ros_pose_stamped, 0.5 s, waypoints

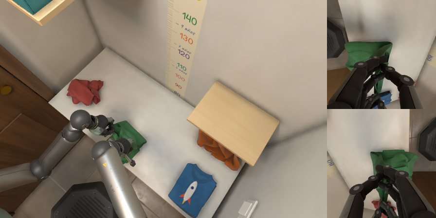R 575 -58 177, 27 7 -96, -96 9 -27, 0, tips 0 -6 145, 23 -4 145, 0 11 148, -23 -2 144. L 591 72 177, 26 -11 -96, 96 -6 27, 0, tips 0 7 145, 23 3 144, 0 -10 148, -23 3 144. Base. Camera 530 -303 1176, 28 21 -94, 62 -79 1
right_pose: {position: {x: 0.5748, y: -0.0580, z: 0.1767}, orientation: {x: -0.670, y: 0.728, z: -0.067, w: 0.126}}
right_gripper: {position: 0.0000}
right_thumb: {thumb_x: 0.0000, thumb_y: -0.0062, thumb_z: 0.1453}
right_index: {index_x: 0.0230, index_y: -0.0036, index_z: 0.1446}
right_middle: {middle_x: 0.0000, middle_y: 0.0108, middle_z: 0.1482}
right_ring: {ring_x: -0.0230, ring_y: -0.0020, ring_z: 0.1444}
left_pose: {position: {x: 0.5911, y: 0.0716, z: 0.1767}, orientation: {x: 0.726, y: 0.673, z: 0.058, w: 0.130}}
left_gripper: {position: 0.0000}
left_thumb: {thumb_x: 0.0000, thumb_y: 0.0067, thumb_z: 0.1454}
left_index: {index_x: 0.0230, index_y: 0.0034, index_z: 0.1444}
left_middle: {middle_x: 0.0000, middle_y: -0.0104, middle_z: 0.1483}
left_ring: {ring_x: -0.0230, ring_y: 0.0027, ring_z: 0.1445}
base: {forward: 0.0000, left: 0.0000, turn_left: 0.000}

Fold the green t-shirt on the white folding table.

right_pose: {position: {x: 0.5767, y: -0.0583, z: 0.1752}, orientation: {x: -0.671, y: 0.728, z: -0.064, w: 0.124}}
right_thumb: {thumb_x: 0.0000, thumb_y: 0.0044, thumb_z: 0.1401}
right_index: {index_x: 0.0230, index_y: -0.0033, index_z: 0.1445}
right_middle: {middle_x: 0.0000, middle_y: 0.0007, middle_z: 0.1445}
right_ring: {ring_x: -0.0230, ring_y: -0.0023, ring_z: 0.1449}
left_pose: {position: {x: 0.5926, y: 0.0712, z: 0.1759}, orientation: {x: 0.726, y: 0.673, z: 0.057, w: 0.129}}
left_thumb: {thumb_x: 0.0000, thumb_y: -0.0038, thumb_z: 0.1403}
left_index: {index_x: 0.0230, index_y: 0.0031, index_z: 0.1442}
left_middle: {middle_x: 0.0000, middle_y: -0.0004, middle_z: 0.1449}
left_ring: {ring_x: -0.0230, ring_y: 0.0021, ring_z: 0.1445}
base: {forward: 0.0024, left: -0.0002, turn_left: 0.000}
